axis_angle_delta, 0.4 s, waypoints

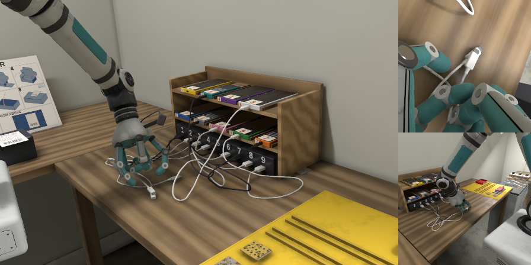R 454 47 32, -3 -53 -85, -96 25 -13, 44, tips 0 -38 139, -21 7 90, 22 29 147, 15 0 115, 10 -9 116. Base. Camera 165 -793 459, 45 83 -34, 86 -50 -7

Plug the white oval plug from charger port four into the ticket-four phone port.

position: 0.0 0.0 0.0; rotation: 0.77 -0.29 -0.57 0.2; gripper: 3.0; thumb: 0.0 1.8 -0.1; index: 0.1 0.0 0.2; middle: -0.7 -1.0 0.1; ring: -0.3 -1.5 -1.6; little: 0.6 1.3 -1.5
base: 0.0 0.0 0.0
